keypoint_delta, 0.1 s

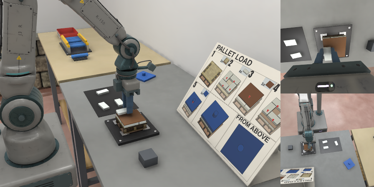R -45 479 822, 0 100 0, 41 0 -91, 25. Base. Camera 552, 0 46 89, 100 0 0

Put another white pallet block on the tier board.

R500505500504500491496500509 B500500500
